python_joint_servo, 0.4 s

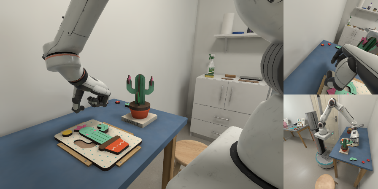R joints -22 33 107 -79 57 139, 682 82 67, 36 4 -93, 21 -98 5, 20, tips 24 38 155, 24 96 157, 9 62 105, -14 57 94, -31 55 85. Torso joints 516. Base. Camera 72 340 319, 70 -66 -28, -68 -73 2
arm.servo_j([-0.390, 0.567, 1.864, -1.373, 0.999, 2.426])
arm.gripper.move(0.020)
arm.move_thumb(0.024, 0.038, 0.155)
arm.move_index(0.024, 0.096, 0.157)
arm.move_middle(0.009, 0.062, 0.105)
arm.move_ring(-0.014, 0.057, 0.094)
arm.move_little(-0.031, 0.055, 0.085)
torso.move(0.516)
base.move(0.000, 0.000, 0.000)

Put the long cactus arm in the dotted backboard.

arm.servo_j([-0.223, 0.660, 1.655, -1.238, 1.054, 2.007])
arm.gripper.move(0.024)
arm.move_thumb(0.023, 0.035, 0.155)
arm.move_index(0.024, 0.098, 0.157)
arm.move_little(-0.030, 0.055, 0.085)
